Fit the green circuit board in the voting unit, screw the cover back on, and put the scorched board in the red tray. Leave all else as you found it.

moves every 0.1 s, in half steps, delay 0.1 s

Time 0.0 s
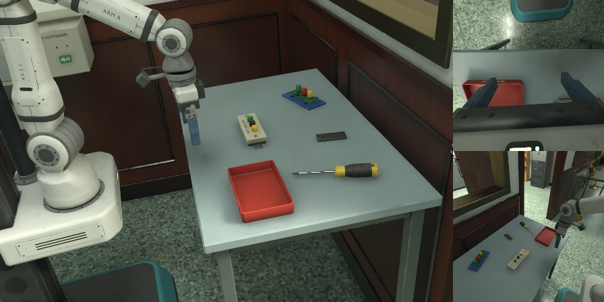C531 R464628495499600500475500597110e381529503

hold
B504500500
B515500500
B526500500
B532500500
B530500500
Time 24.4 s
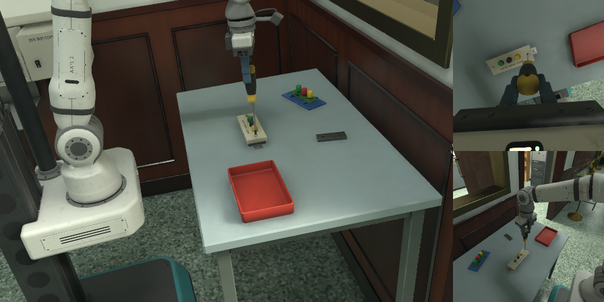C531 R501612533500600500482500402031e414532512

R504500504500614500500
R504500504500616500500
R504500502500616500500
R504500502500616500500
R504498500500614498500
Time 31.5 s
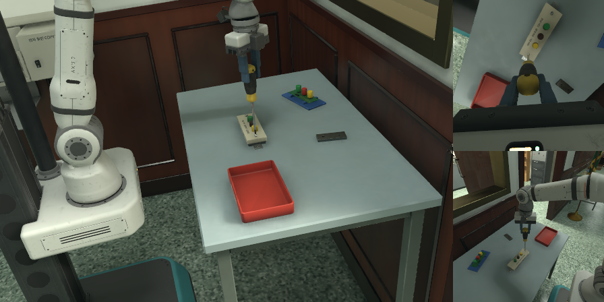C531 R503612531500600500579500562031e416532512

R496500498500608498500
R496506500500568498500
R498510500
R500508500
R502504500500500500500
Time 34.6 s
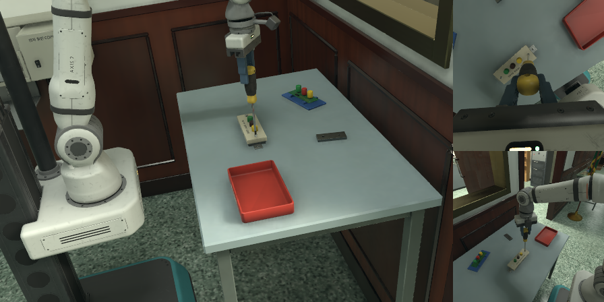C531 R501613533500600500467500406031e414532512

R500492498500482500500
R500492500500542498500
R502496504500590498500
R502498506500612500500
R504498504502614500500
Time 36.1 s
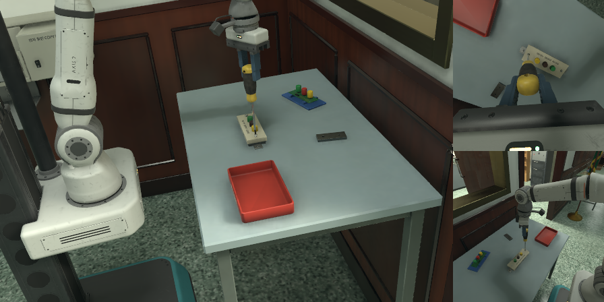C531 R503612533500600500443500582031e416532512

R500500494500616500500
R498498494500616500500
R498498496500614500500
R498498496500614498500
R498500496502616498500
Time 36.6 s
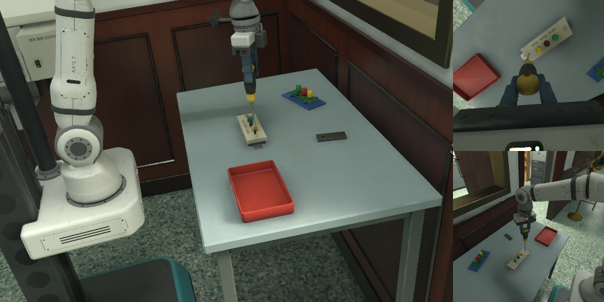C531 R504612532500600499545501589031e416532512

R496500496502616498500
R494500498500616500500
R494500500500608500500
R496504500502568500500
R498510500
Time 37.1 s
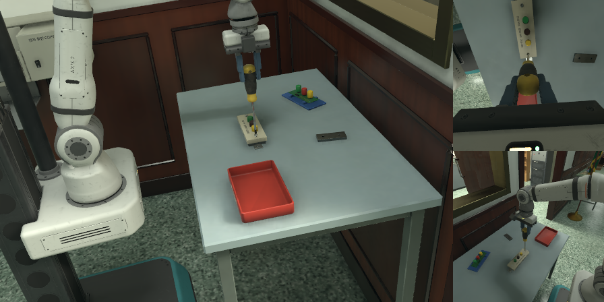C531 R503612531500600499600500504031e415532512

R500508500
hold
hold
R502504500500452500500
R504504502498404500500
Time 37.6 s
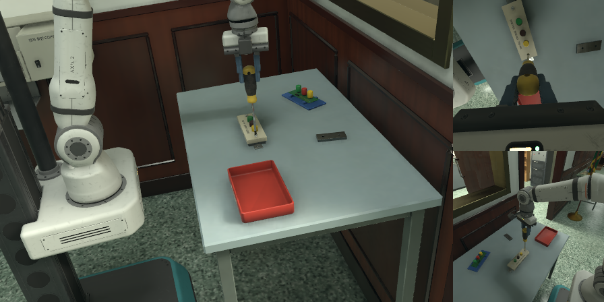C531 R502613531500600500600500497031e415532512

R506504502498384500500
R506504502498382500500
R504504502500384500500
R502504504500384500500
R502504506498382500500
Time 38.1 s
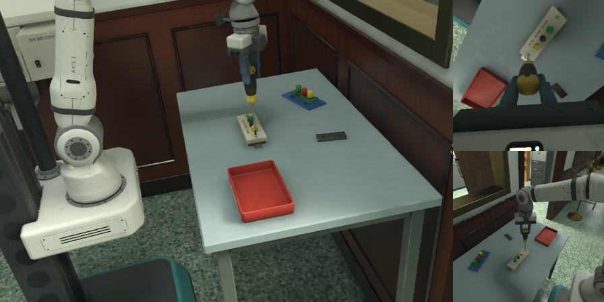C531 R504613532500600500552500585031e416532512

R502504506498382500500
R500504504498382500500
R498504504500382500500
R498504504498382500500
R498504504498382500500
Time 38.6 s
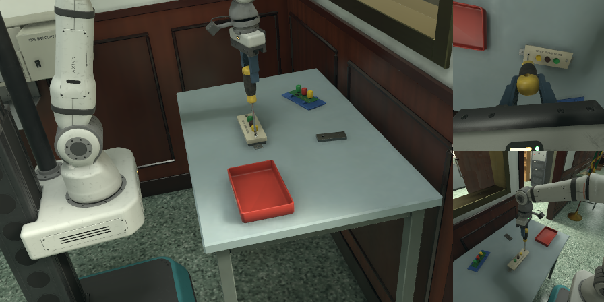C531 R503613533500600500449500586031e416532512

R496504502498382500500
R496504502498382500500
R496504500498382500500
R496504500498382500500
R496504498498382500500
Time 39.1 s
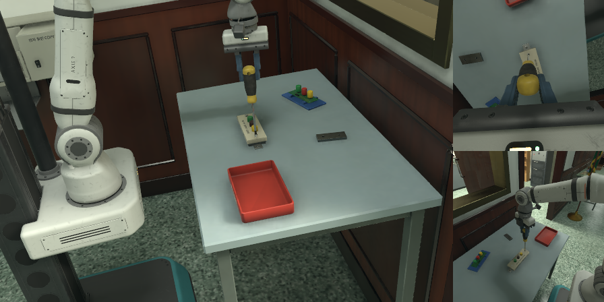C531 R502613534500600500400500496031e415532512

R496504498498382500500
R496498496498384500500
R496490494500384500500
R498480494500382500500
R498478496500392500500
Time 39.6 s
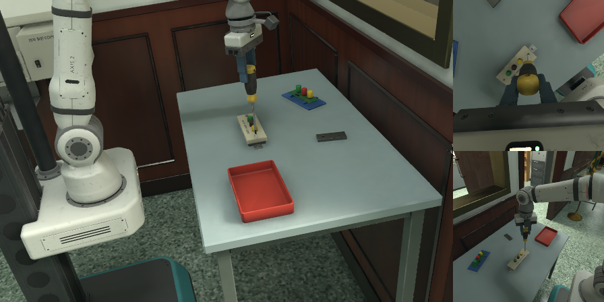C531 R501612533500600500457500410031e414532512

R500486498498434500500
R500494498500476500500
R500498500
hold
R500496502500504500500
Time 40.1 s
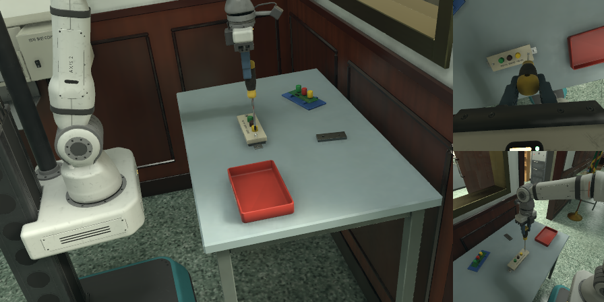C531 R501610532500600500497500400031e413532512

R500486506500526500500
R497476514500554500500
R497482522500582498500
R497494526500602500500
R499498528500612500500
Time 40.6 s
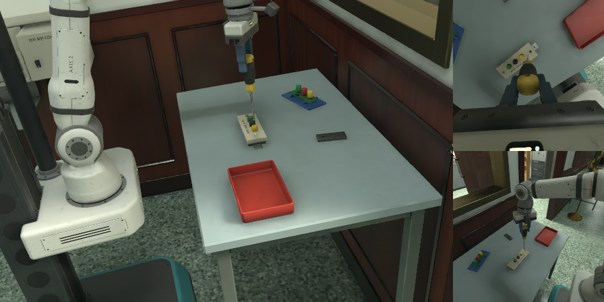C531 R501606536500600500451500413031e413532512

R501500528502614500500
R501500526502614500500
R501500524502614500500
R501500524500616500500
R499500524500616500500
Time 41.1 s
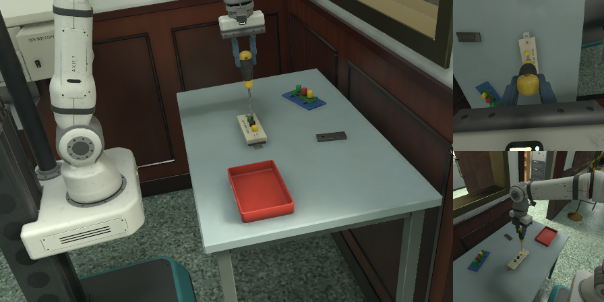C531 R501606543500600500400500500031e414532514

R501500522502614500500
R501498522502614500500
R499498522500616500500
R499500520500616500500
R497500518502614500500
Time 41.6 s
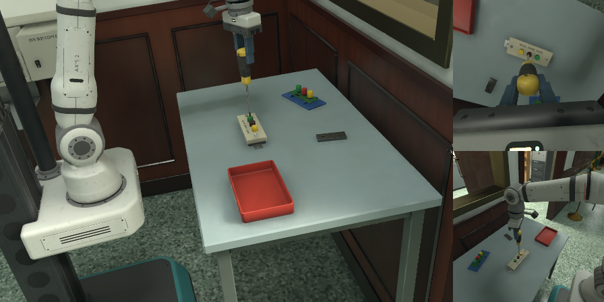C531 R501606549500600499453501588031e416533516

R497500518502614500500
R495498520502614500500
R495498520500616500500
R493498520500616500500
R493500520502614500500
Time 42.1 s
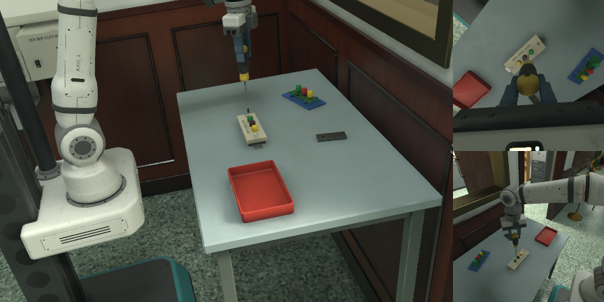C531 R500606554500600500555500584031e416533517

R491500520502614500500
R491498522500616500500
R491498524500616500500
R491500524502614500500
R491500524502614500500
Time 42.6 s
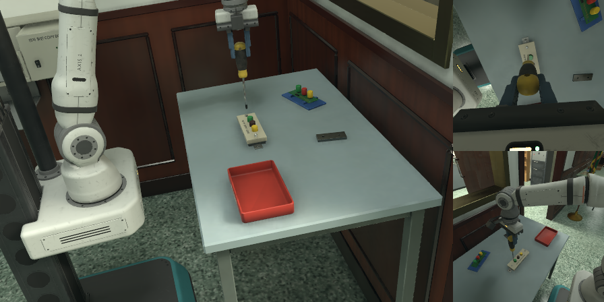C531 R498606560500600500600500492031e416533519

R491502524500608500500
R493514518500578500500
R498524510500544500500
R500518504500520500500
hold
